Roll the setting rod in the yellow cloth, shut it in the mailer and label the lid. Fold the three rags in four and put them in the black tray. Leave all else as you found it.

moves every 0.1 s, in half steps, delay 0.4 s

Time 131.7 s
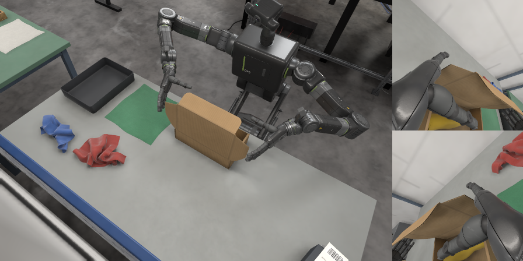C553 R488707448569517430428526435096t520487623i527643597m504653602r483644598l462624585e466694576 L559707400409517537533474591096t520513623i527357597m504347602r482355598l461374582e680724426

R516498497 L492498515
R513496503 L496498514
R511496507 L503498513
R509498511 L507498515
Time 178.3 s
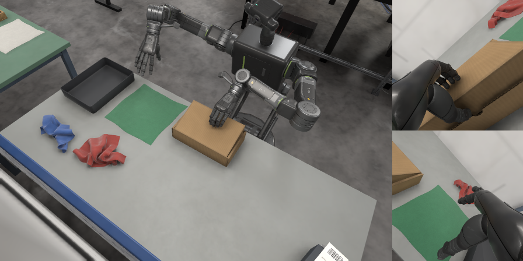C553 R456703494499600492473492404096t520487623i521606624m504654602r483645597l462623585e471694589 L530735438481595474560532573064t515494624i521417625m504415625r488422622l473420609e614698416

L513504515506498498500t500502500i500499500m500499500r500498500l500497500
L512504514t500503500i500499500m500499500r500498500l500497500
L510506512506498498500t500506500i500495500m500496500r500493500l500493500
L509506511507498496500t500510500i500488500m500491500r500485499l500488498
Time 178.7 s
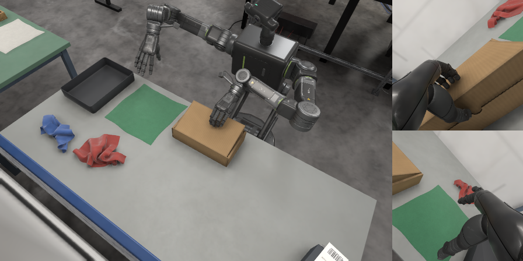C553 R456703494499600492473492404096t520487623i521606624m504654602r483645597l462623585e471694589 L531735439481595475560531574067t515495624i521415625m504413626r488421622l473420609e614698416

L506504508509498495500t500513499i500484499m500485499r500478500l500485495
L505506503510500494500i499487498m500484499r500483499l500488495
L503506500512500493500m501488498r500492500l499491496
L503506500512500493500t500501500i500501500m501493499r500498500
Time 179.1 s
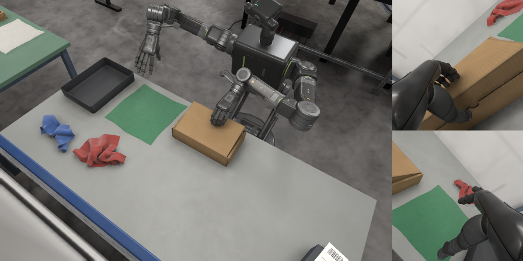C553 R456703494499600492473492404096t520487623i521606624m504654602r483645597l462623585e471694589 L533736441483596478559528575074t515498624i521410625m504408626r488417622l473415609e614698416

L504508502511500491500m501498499
L504510502511500491500m500504501
L504508502509500492500m499507501
L504508502509500492500
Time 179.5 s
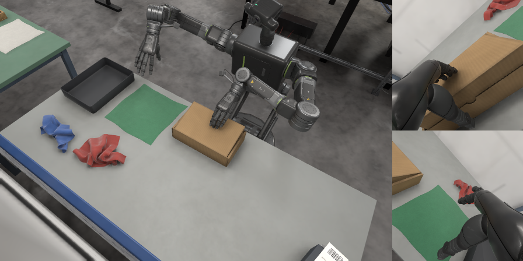C553 R456703494499600492473492404096t520487623i521606624m504654602r483645597l462623585e471694589 L533737443486598484560521577096t515511623i521394624m504391624r488396621l473399604e614699416

L504508502509500492500
L504508502508500494500m500505501
hold
Lm500506501
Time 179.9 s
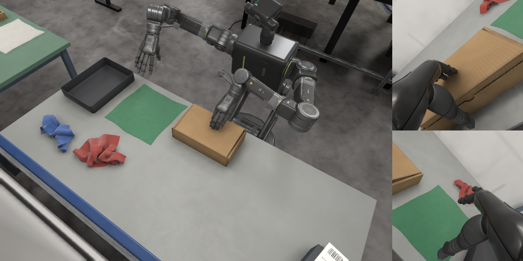C553 R456703494499600492473492404096t520487623i521606624m504654602r483645597l462623585e471694589 L534739443492599490561513578096t515511623i521396625m504391624r488395622l472397603e614700416

Li500497499m500506502
Lm500507502
Li500496499
Lm500507502
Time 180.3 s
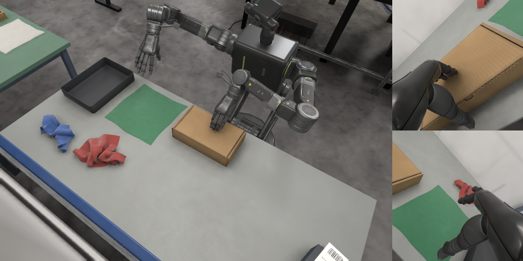C553 R456703494499600492473492404096t520487623i521607624m504654602r483645597l462623585e471694589 L534740443495600494561507579096t515511623i521398625m504393624r488395622l472397603e613700416

Li500498499m500508501
Li500501500
Lt500501500i500499500m500506502r500498500l500498499
L504494502
L504480502t500501500
L506464500501498502500
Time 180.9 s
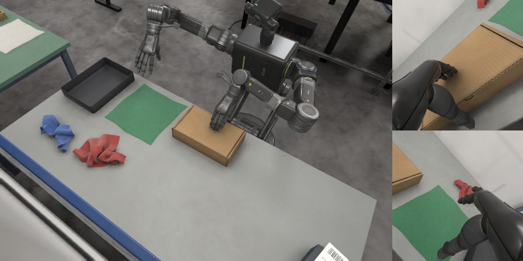C553 R456703494499600492473492404096t520487623i521607624m504654602r483645597l462623585e471694589 L534740443495600494561508579096t515511623i521395624m504393625r488395622l472397603e613700416

L509450498497494503500m500497499
L519444495494492505500m500495498e509460505
L528446492492490506500e519452505
L537450488491488508500e532446504
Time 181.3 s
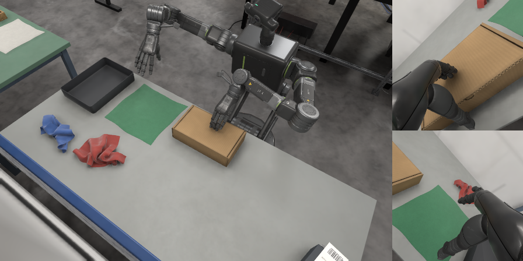C553 R456703494499600492473492404096t520487623i521607624m504654602r483645597l462623585e471694589 L534738443496600495561507579096t515512623i521394624m504398627r488393622l472396602e613700416

L540458485490488506500m500499500e536444506
L540462482491490505500e540446508
Re499506498 L540468482491490505500e539454506
L543470482491490505500e543460508
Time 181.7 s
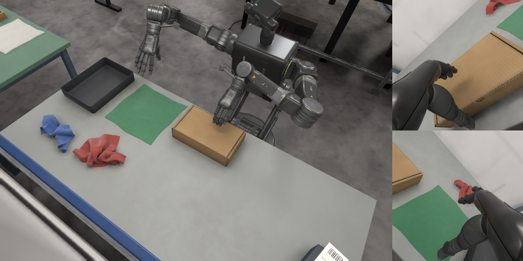C553 R456703494499600492473492404096t520487623i521607624m504654602r483645597l462623585e471694589 L537728442493599491557512581096t515512623i521394624m504395625r488393622l472396602e616692416

L546476480490490503500e540466511
L546472477490488503500e543470508
L549474477491488505500e547472510
L553480476491490505500e557472512
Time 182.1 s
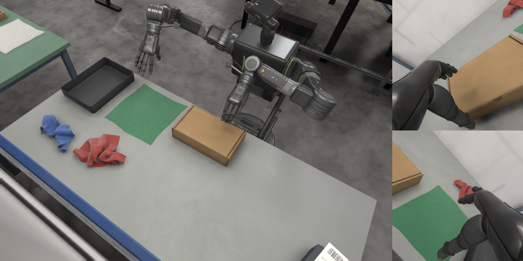C553 R456703494499600491473491404096t520487623i521607624m504654602r483645597l462623585e471694589 L545720438489598483549520585096t515512623i521394624m504394625r488393622l472396602e624681418

L553484473491490505500e559480511
L548490476493492504500
L537494482494492502500
L522496489
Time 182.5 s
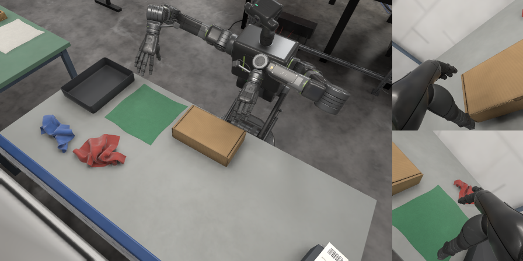C553 R456703494499600492473492404096t520487623i522607624m504654602r483645597l462623585e470695589 L554715434488596476542527587096t515512623i521394624m504394625r488393622l472396602e634675420

hold
hold
hold
L503498500
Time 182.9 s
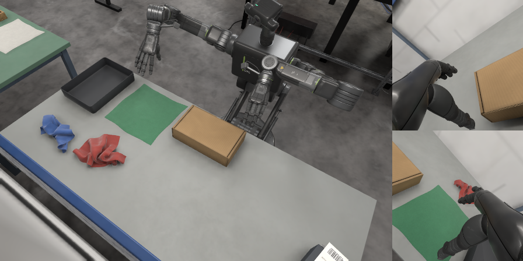C553 R456703494499600492473492404096t520487623i522607624m504654602r483645597l462623585e470695589 L563713429487594470536533587096t515512623i521394624m504394625r488393622l472396602e644673421

hold
L504498499
L507498499
hold
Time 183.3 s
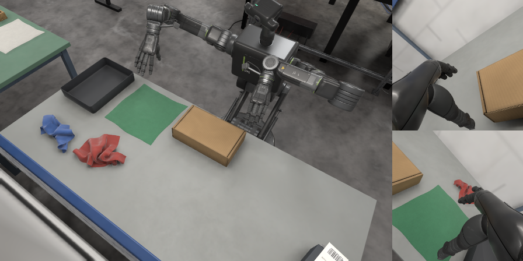C553 R456703494499600492473492404096t520487623i522607624m504654602r483645597l462623585e470695589 L564713428487594469535533588096t515512623i521394624m504394625r488393622l472396602e645674421

hold
hold
hold
hold
L503498500
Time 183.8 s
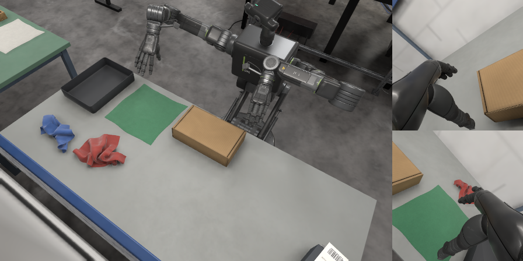C553 R456703494499600492473492404096t520487623i522608623m504654602r483645597l462623585e470695589 L564713428487594469535533588096t515512623i521394624m504394625r488393622l472396602e646674421

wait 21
B500505500
B500515500
B501529501
B502542502
B502553503
B502560502
L501498502 B502563502
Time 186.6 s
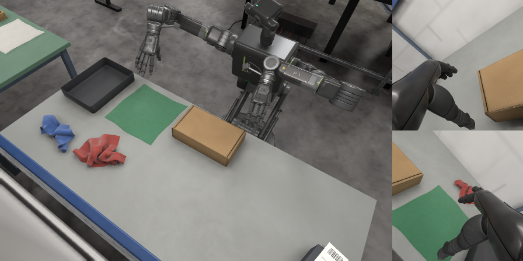C553 R457704494499600491473492404096t520487623i522608623m504654602r483645597l462623585e472695587 L565713427488594469535533587096t515512623i521394624m504394625r488393622l472396602e648674419

B502563502
B501561503
B501554503
B501546502
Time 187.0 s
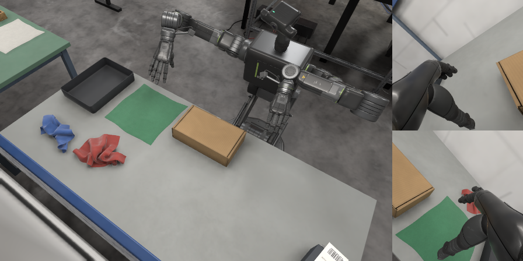C553 R475703479499600492474492404096t520487623i522608623m504654602r483645597l462623585e489694574 L584713413487594469534533588096t515512623i521394624m504394625r488393622l472396602e666674407

B501533501
B501520501
hold
hold
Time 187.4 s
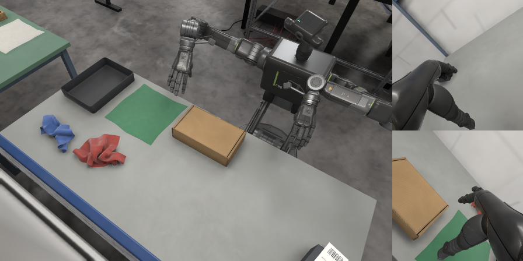C553 R496703464499600492474492404096t520487623i522609623m504654602r483645597l462623585e509695559 L605713399487594469534533588096t515512623i521394624m504394625r488393622l472396602e686674393

hold
hold
hold
hold
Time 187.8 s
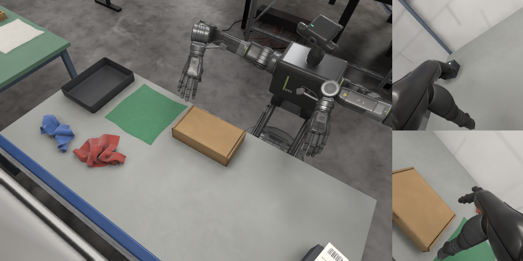C553 R505703457499600492475492404096t520487623i522609623m504654602r483645597l462623585e517695553 L614713393487594469534533588096t515512623i521394624m504394625r488393622l472396602e694674388

hold
hold
L504498499t500497501i500503501r500501500
L522498486498502501500t500490501i500510501m500506500r500506500l500504502
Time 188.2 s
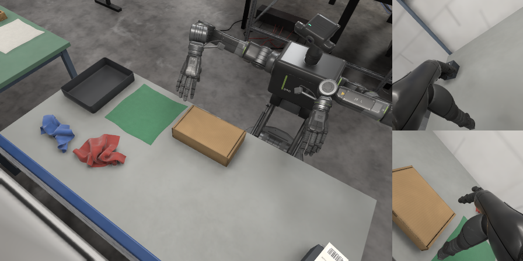C553 R503703458499600492475492404096t520487623i522609623m504654602r483645597l462623585e516695553 L613713394488594469534533588096t515512623i521394624m504394625r488393622l472396602e695674388

L544498468497506503500t500485501i500515501m500512500r500512500l500509505
L567500446495508504500t500487500i500513500m500512500r500512500l500508504
L583502431495510504500t500489500i500511500m500512500r500511500l500506503
L586504425494510505500t500488500i500512500m500512500r500512500l500507503e640574536
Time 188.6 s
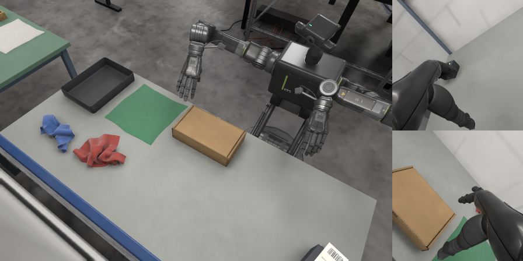C553 R504703458499600492475492404096t520487623i522609623m504654602r483645597l462623585e517695553 L613713393488594469534533588096t515511623i521394624m504394625r488393622l472396602e695674388

L580502427494512505500t500486500i500513500m500512500r500512500l500508503
R501498502 L573504431493512504500t500488500i500511500m500512500r500512500l500511502
L568506432491510505500t500497500i500505500m500511500r500511500l500512501
L561508433492510506500t500498500i500503500m500505500r500505500l500511500
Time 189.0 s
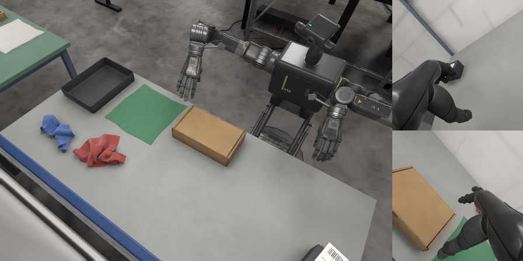C553 R504703458499600492475492404096t520487623i522609623m504654602r483645597l462623585e517695553 L625713383484593467538536585072t515496624i521411625m504407625r488407622l472404607e715684389

L556508432494512505500t500502500i500501500m500500499r500504500l500503499
L550508435494512505500t500494499i500504499m500500499l500503500
L547508437494512505500t500499500i500501500m500502500l500501500
L541510440493510504500t500497500i500502500m500501500
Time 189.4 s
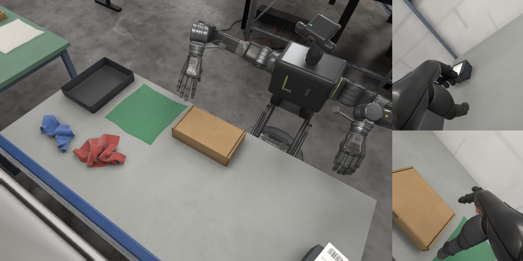C553 R504703458499600492475492404096t520487623i522609623m504654602r483645597l462623585e517695553 L640714368479591464543542580044t515482624i521424625m504422626r488421622l472417610e739699400

L534510440493510504500t501492499i500504500m500503500
L528512443492512506500t500501500i500499500m500501500
L525512443492512506500t500502500
L519514448494512505500
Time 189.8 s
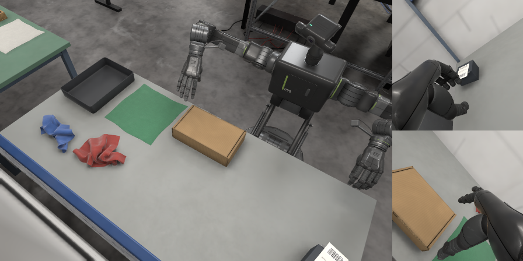C553 R504703458499600492475492404096t520487623i522609623m504654602r483645597l462623585e517695553 L651716354472589463548546574040t515480624i521427625m504424625r488425622l472422609e749708411

L513514450494510505500
L510514453494510505500
L505516454493512504500
L500516456493512504500
